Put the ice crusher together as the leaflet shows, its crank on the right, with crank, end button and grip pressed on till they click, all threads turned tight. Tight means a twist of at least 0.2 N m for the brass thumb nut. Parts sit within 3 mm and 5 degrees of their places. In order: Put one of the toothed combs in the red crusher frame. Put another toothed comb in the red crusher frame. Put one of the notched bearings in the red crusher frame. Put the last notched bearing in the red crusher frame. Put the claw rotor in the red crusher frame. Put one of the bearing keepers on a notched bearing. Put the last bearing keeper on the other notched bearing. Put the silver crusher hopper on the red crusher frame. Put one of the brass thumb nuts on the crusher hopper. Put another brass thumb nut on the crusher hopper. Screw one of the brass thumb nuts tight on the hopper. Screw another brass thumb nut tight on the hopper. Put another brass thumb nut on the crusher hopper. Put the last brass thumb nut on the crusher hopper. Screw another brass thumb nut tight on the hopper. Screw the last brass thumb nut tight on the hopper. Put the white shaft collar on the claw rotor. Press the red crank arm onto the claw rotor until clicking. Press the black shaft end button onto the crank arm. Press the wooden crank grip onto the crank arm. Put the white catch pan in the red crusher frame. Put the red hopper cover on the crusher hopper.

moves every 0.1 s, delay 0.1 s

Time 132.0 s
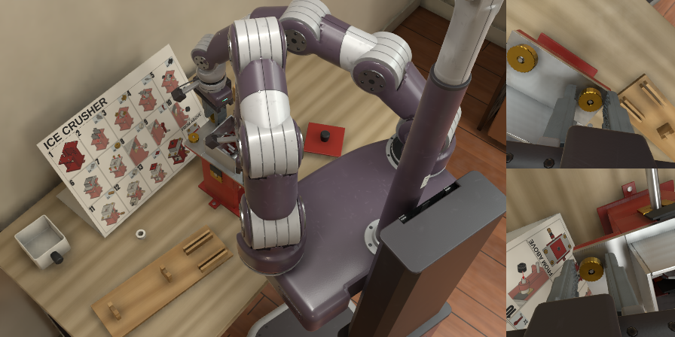C557 R480802488500600500572500431033e529702464 L504801443501600500483500401033e507677425

R501499499500441500500 L501499499500440500500
R501499499500441500500 L501499499500441500500
R501499500500441501500 L501499499500441500500
R501499499499440501500 L501499500500441500500
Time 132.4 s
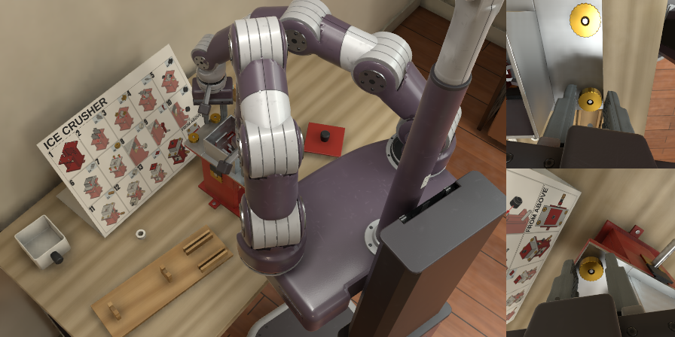C557 R480802488500600500599500513033e529702464 L504801443500600500567500426033e507677425

R502499499499440500500 L501499500500441500500
R501499500500441500500 L501499499500440500500
R501499500500441500500 L501499499500440500500
R501499499500440500500 L501499499500441500500
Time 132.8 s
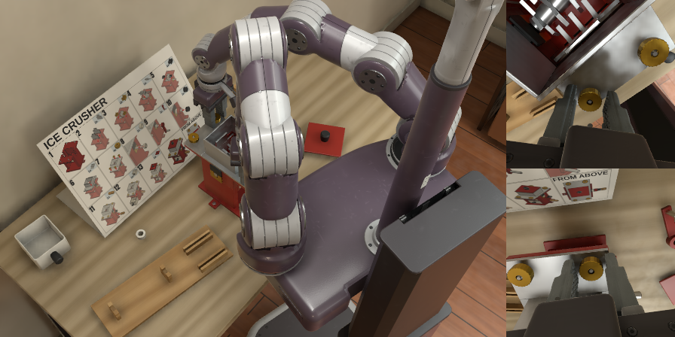C557 R481802488500600500551500586033e530702464 L504801443500600500600500506033e507677425

R501499499500440501500 L501499499500441500500
R501499499500441501500 L501499499500441500500
R501499499500441500500 L501499500500440500500
R501499499500441500500 L501499500500440500500
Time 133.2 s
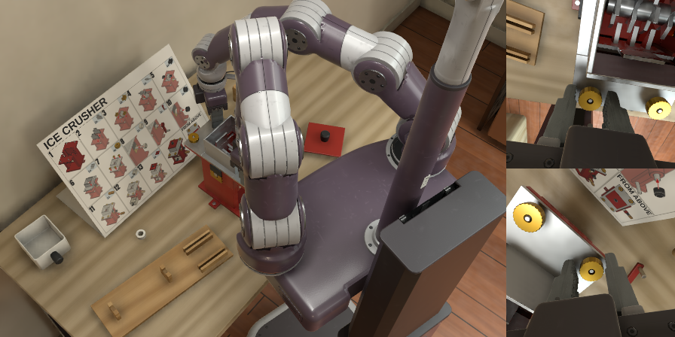C557 R481802488500600500475500597033e530702464 L504801443500600500566500575033e507677424

R501499499500441501500 L500499499500441500500
R501499499500441501500 L501499499500441501500
R501499499500445500467 L501499499500445501467
R501498499500465500500 L501499499500466500500
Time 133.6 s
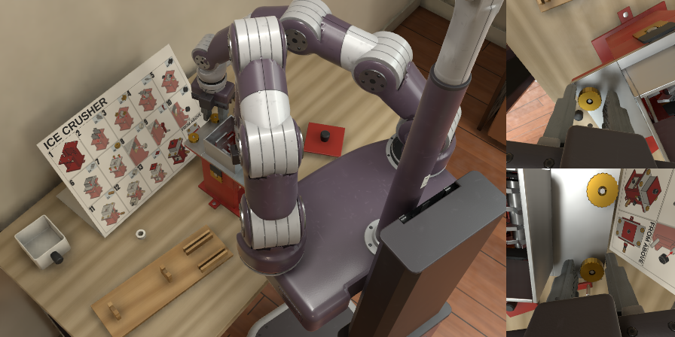C557 R481802488500600500409500541033e530702464 L504801443500600500483500598033e507676425

L501499500501488500500
hold
R501499500500504500500 L501499500500504500500
R501499500500525500500 L501499500500525500500
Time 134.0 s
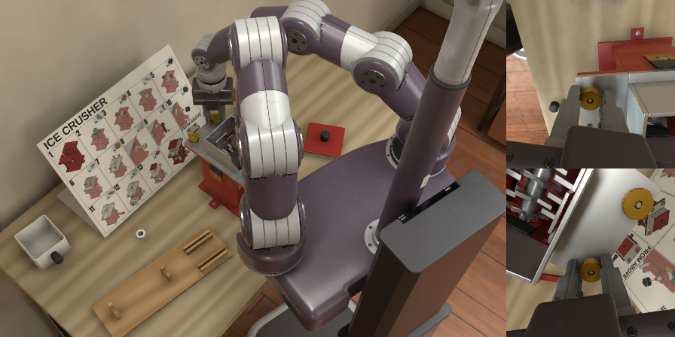C557 R481802488500600500400500500024e530702464 L504801443500600500444500583025e507676424

R501499500500548500500 L501499500500548500500
R502499499500557500500 L501499500500558500500
R502499499500559499500 L501499500500559500500
R502499499500559499500 L501499500500559500500
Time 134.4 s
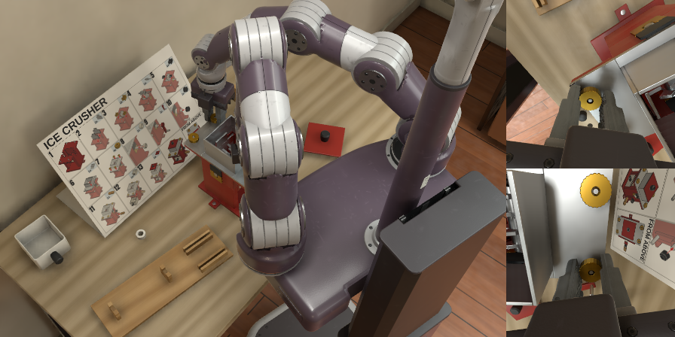C557 R480802488500600500417500556024e530702464 L504801443500600500500500600025e507676424

R502499499500559499500 L501499500500559500500
R503499499500559499500 L501499500500559500500
R503499499500560499500 L501499500500559500500
R503499498500560499500 L501499500500560500500
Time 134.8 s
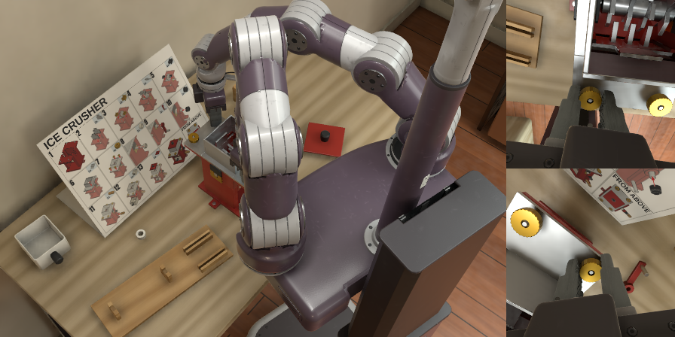C557 R480802488499600500491500600024e530702464 L504801443500600500578500563025e507676425

R503499498500559499500 L501499500500560500500
R503499498500559499500 L501499500500559500500
R502499497500559499500 L501499500500559499500
R502499497499560500500 L501499500500560499500
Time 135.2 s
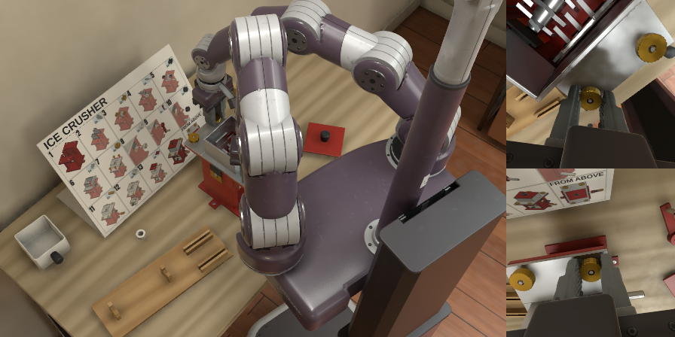C557 R480802488500600501565500576024e530702464 L504801443500600500599500489025e507676425

R502499497499560500500 L501500500501559500500
R502499497500559500500 L501500500501559500500
R502499497500559499500 L501500500500559500500
R501499497499559499500 L501500500500560500500
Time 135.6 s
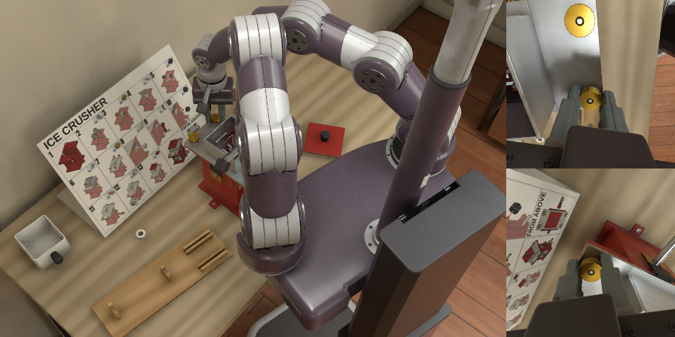C557 R481802488500600501599500486024e530702464 L504801443500600500544500410025e507676426

R501499497499560500500 L501500500500560500500
R501499498500560500500 L501500500500559500500
R501499498500559500500 L501500500500559499500
R501499498500559500500 L501500500500559499500
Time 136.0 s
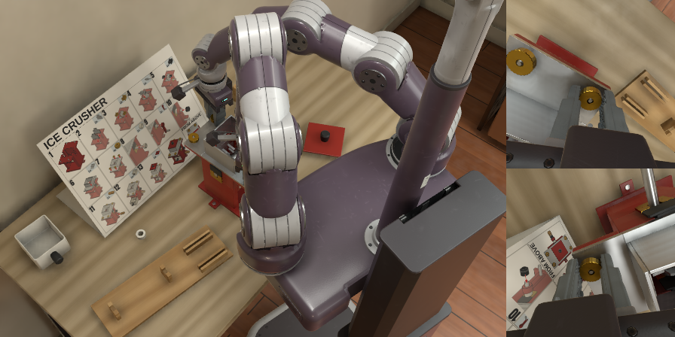C557 R481802488500600500550500413024e530702464 L504801443500600500457500410025e507676426

R501499498500555500500 L501500500501555500500
R501499498500535500500 L501500500501535500500
hold
hold
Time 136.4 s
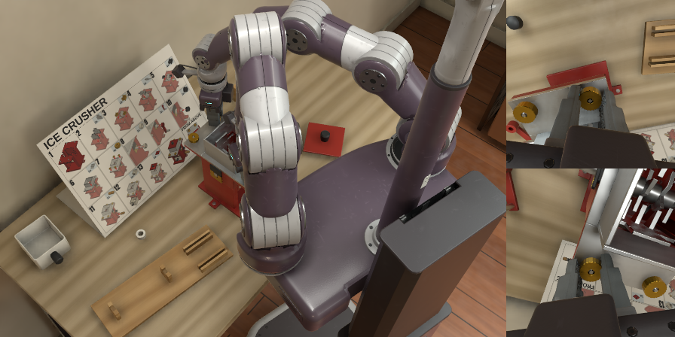C557 R481802488500600500482500402024e530702464 L504801443500600500408500460025e507676427

hold
R501499498500500500510 L501500500500500500510
R501499498500500500509 L501500500500500500508
L501499499
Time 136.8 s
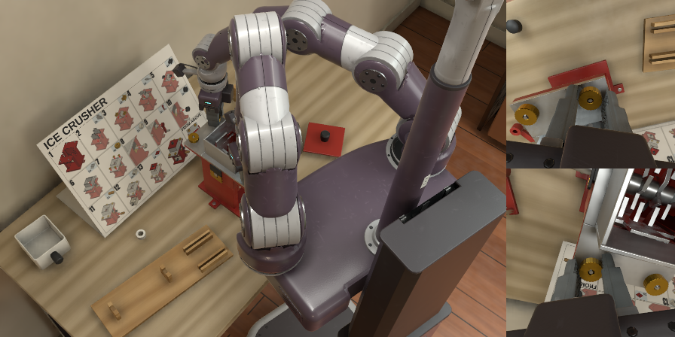C557 R481802488500600500476500403034e530702464 L504801443500600500406500465035e507676427

hold
R500499500500486500500 L501499499500486500500
R501499500500462500500 L501500499500462500500
R501499500500446500500 L501500499500446500500
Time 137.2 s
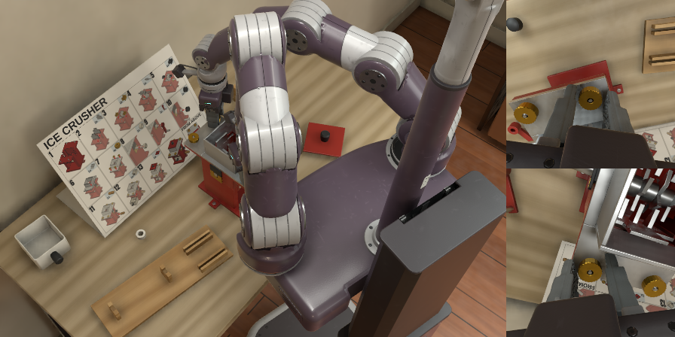C557 R481802488500600500484500401033e530702464 L504801443500600499410500457033e507676427

R501499499500441500500 L501499499500441500500
R501499499500441501500 L501499500500441501500
R501499499499441501500 L501499500500441501500
R501499500499441500500 L501499499500441500500
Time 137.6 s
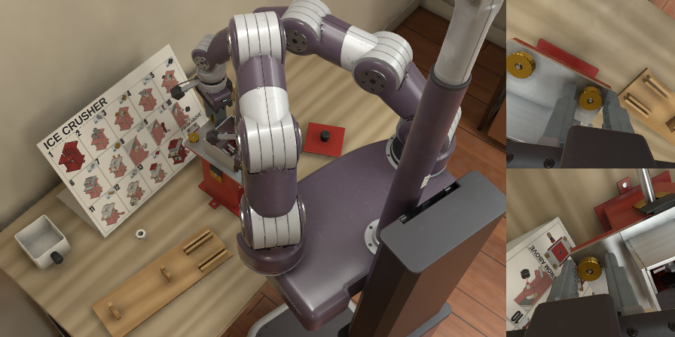C557 R481802488500600500564500423033e530702464 L504801443500600500473500404033e507676427

R501499500500440500500 L500499499500441500500
R501499499500440501500 L500500499500440500500
R501499499500441501500 L501500499500440500500
R501499500500441500500 L501499499500441501500
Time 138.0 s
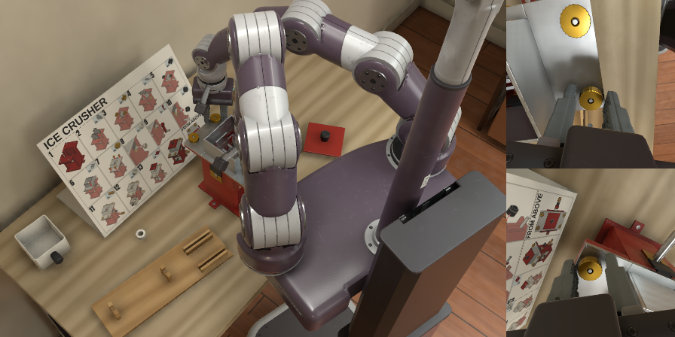C557 R481802488500600500600500503033e530702464 L504801443500600500558500419033e506676427

R501500500500441500500 L501499500500441501500
R501500499499441500500 L501499500500441500500
R501499499500441500500 L501499499500441500500
R500499500500440500500 L501499499500441500500
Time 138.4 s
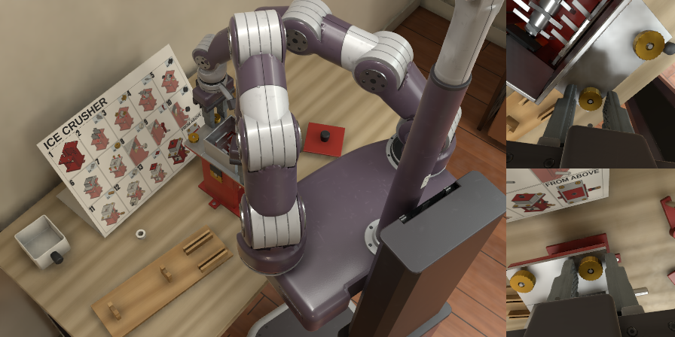C557 R481802488500600500561500580033e530702464 L504801443500600500600500495033e507676427

R501499499500440500500 L501500499500440500500
R501499499500441501500 L501500500500440500500
R501499500500441501500 L501499500500441500500
R501499500500441500500 L501499500500441500500
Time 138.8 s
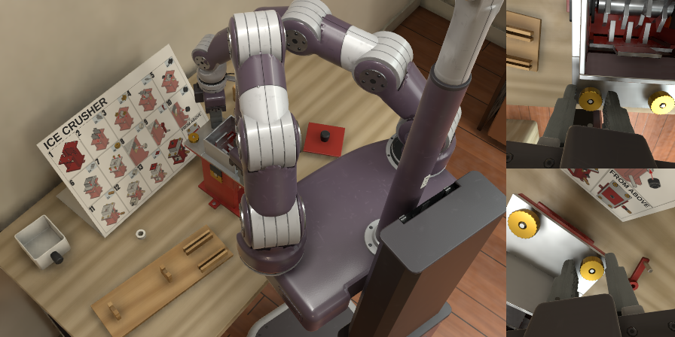C557 R481802488500600500486500599033e530702464 L504801443500600500574500567033e507676428

R501499499500441500500 L501499499501441500500
R501499499500441500500 L501499499501441501500e501500498
R501499500500441501500 L501499499500441500500
R501499500499454501467 L501500499500454500467
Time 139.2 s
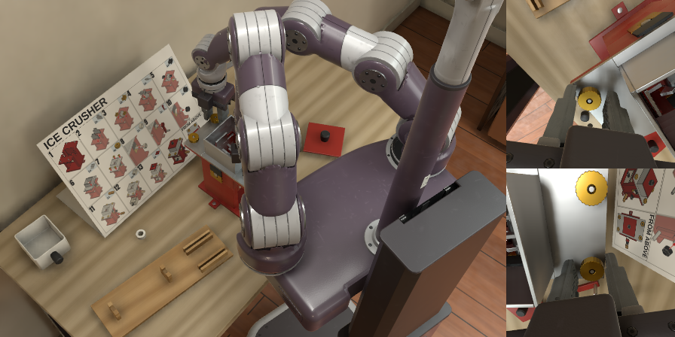C557 R481802488500600500414500551033e530702464 L504801443500600500494500600033e507676427

R501499500500478500500 L501500499500478500500
R502499499 L501499500500494500500
R502499499500499500500
R502499499500513500500 L501499500500514500500
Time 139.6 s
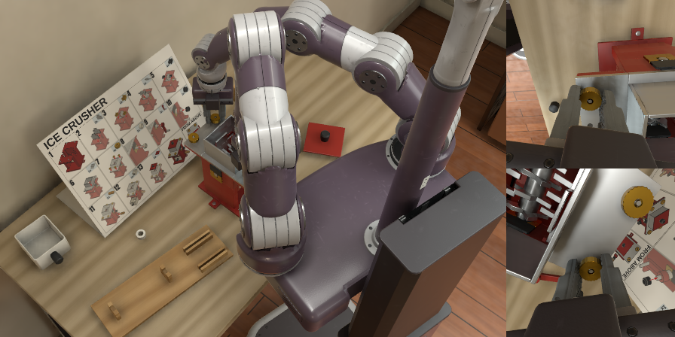C557 R481802488500600500400500500025e530702464 L504801443500600500444500583024e506676427

R502499499500538499500 L501500500500538500500
R502499499500555499500 L501500500500554500500
R502499499500559499500 L501500500500559500500
R502499499500560499500 L501500500500560500500
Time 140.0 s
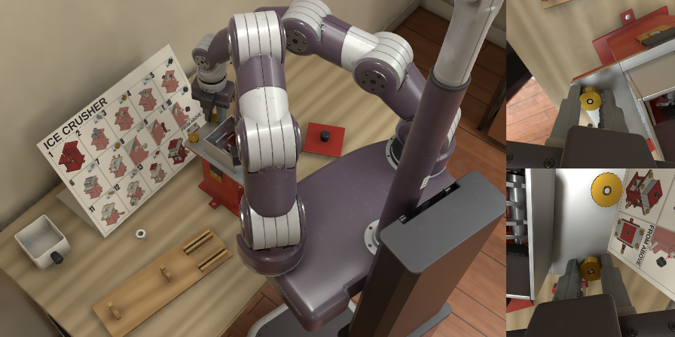C557 R481802488499600500411500546025e530702464 L504801443500600500488500599024e507676427

R502499499500560499500 L501500500500559500500
R502499499500559499500 L501500500500559500500
R502499499500559499500 L501500499500560500500
R502500499500559499500 L501500499500560500500
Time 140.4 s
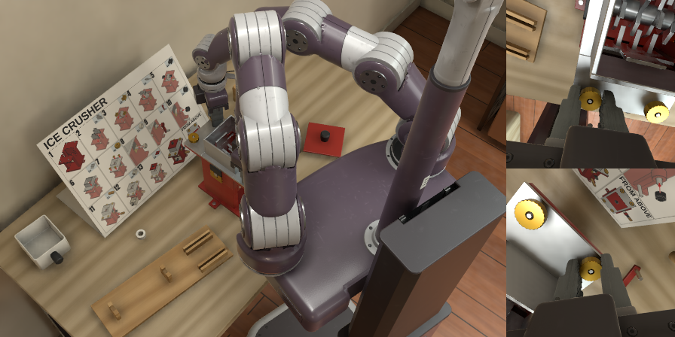C557 R481802488499600500470499595025e530702464 L504801443500600500562500579024e507676427

R502500499500559499500 L501500499500559500500
R502500499500559499500 L501500499500559500500
R502500499500560500500 L501500499500559500500
R502500499500560500500 L501500499500559500500
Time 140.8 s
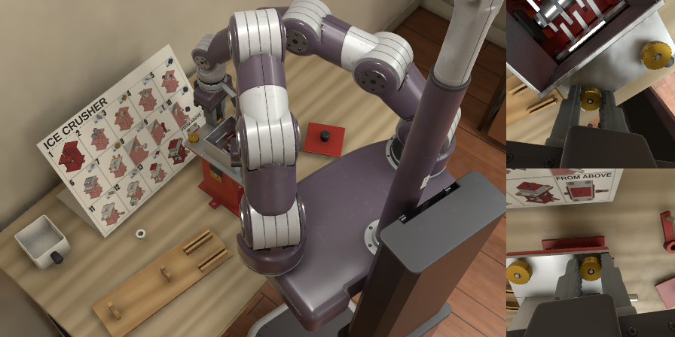C557 R481802488500600500556500583025e530702464 L504801443500600500600500500024e507676428

R502500499500559499500 L501500499500559500500
R502500499500559499500 L501500499499559500500
R502500499500559499500 L501500499499559500500
R502500499500559499500 L500500499500560500500
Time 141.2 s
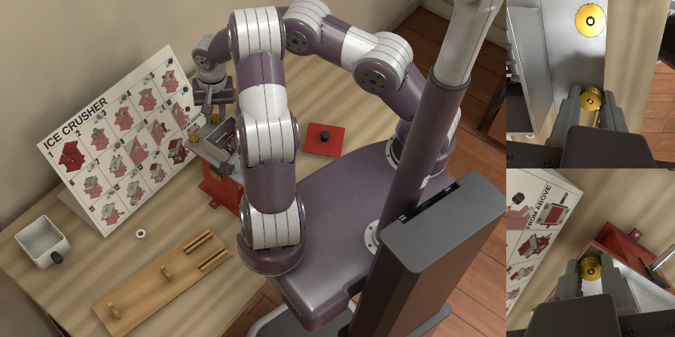C557 R481802488500600500600500497025e530702464 L504801443500600500554500416024e507676429

R502500499500560499500 L500500500500560499500
R502500499500560499500 L500500500500559499500
R502500499500559499500 L500500500500559500500
R502500499500559499500 L500500500500559500500
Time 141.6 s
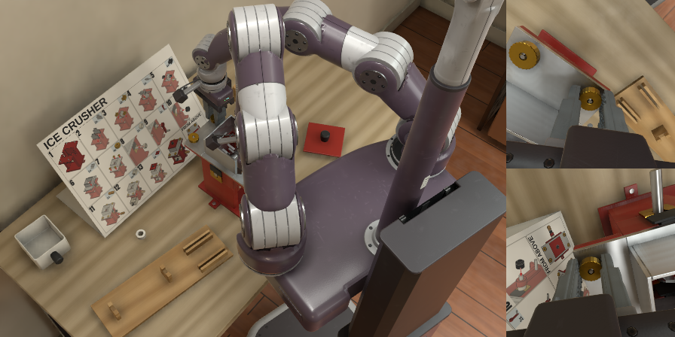C557 R481802488499600500560500420025e530702464 L504801443500600500467500406024e506675431

R502500499500559499500 L500500500500559500500
R502500499500546499500 L501500500499546499500
R502500499500522499500 L501500500499522499500
R502500499500506499500
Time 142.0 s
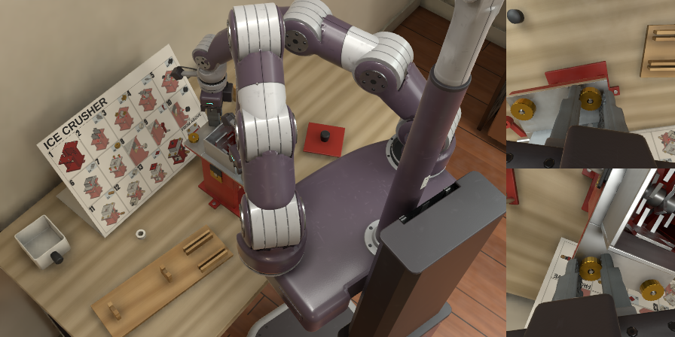C557 R481802488499600500482500402025e530702464 L504801443499600500409499459024e506675431

hold
L501500500501500500500
hold
hold
